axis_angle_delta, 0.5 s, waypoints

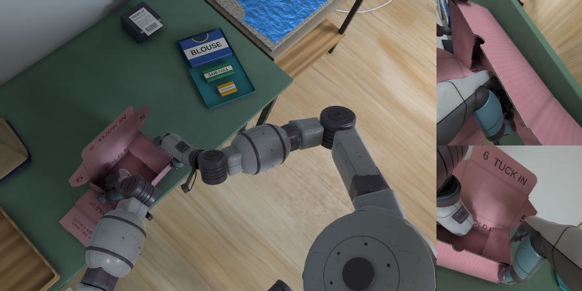R 725 -79 82, 30 4 -95, 95 -5 30, 45, tips 23 14 153, 20 104 154, 8 54 93. L 792 155 16, 46 65 -60, -47 75 46, 1, tips 23 -36 137, 29 -59 131, 9 -56 79. Base. Camera 312 320 1509, 20 -35 -91, -71 -70 11

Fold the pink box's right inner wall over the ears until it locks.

right position: 0.3 1.6 -1.3; rotation: -0.43 0.40 0.81 20.8; gripper: 4.2; thumb: -0.1 0.1 0.0; index: 0.1 -0.2 0.0; middle: 0.0 0.0 0.0
left position: -0.1 0.0 -1.3; rotation: 0.95 0.28 0.14 1.8; gripper: 0.0; thumb: 0.3 -1.7 -0.8; index: 0.0 0.0 0.0; middle: 0.0 0.0 0.0
base: 0.0 0.0 0.0
